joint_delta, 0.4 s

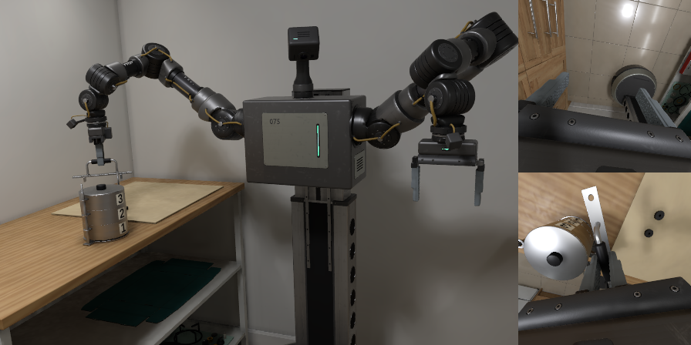R joints 10 128 -24 104 -69 34 -29, 291 -645 1078, -1 0 -100, -79 -61 0, 15. L joints -27 132 25 105 -70 33 130, 452 475 1082, 0 0 -100, 0 -100 0, 110. Torso joints 695. Base. Camera 1528 587 1368, -87 -45 -21, -45 89 -4

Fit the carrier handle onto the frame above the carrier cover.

R387578582442545594230485 L500500499499500501498500 B500500500
